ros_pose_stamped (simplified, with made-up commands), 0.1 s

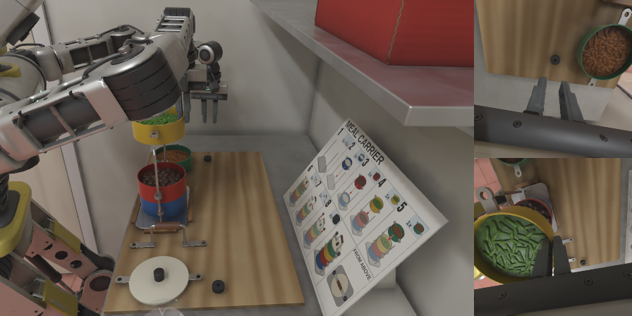R 414 -60 284, 1 0 -100, 95 -31 1, 5. L 545 168 169, 0 0 -100, -94 35 0, 20. Base. Camera 262 -791 599, 32 81 -50, 94 -35 4
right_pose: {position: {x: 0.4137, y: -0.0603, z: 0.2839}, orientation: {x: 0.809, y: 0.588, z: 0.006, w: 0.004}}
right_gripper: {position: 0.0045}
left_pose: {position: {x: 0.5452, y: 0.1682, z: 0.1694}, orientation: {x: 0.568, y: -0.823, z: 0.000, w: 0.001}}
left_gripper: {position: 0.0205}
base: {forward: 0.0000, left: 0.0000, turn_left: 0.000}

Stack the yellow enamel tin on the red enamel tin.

right_pose: {position: {x: 0.4102, y: -0.0594, z: 0.2770}, orientation: {x: 0.809, y: 0.588, z: 0.003, w: 0.000}}
right_gripper: {position: 0.0004}
left_pose: {position: {x: 0.5455, y: 0.1679, z: 0.1696}, orientation: {x: 0.568, y: -0.823, z: 0.000, w: 0.001}}
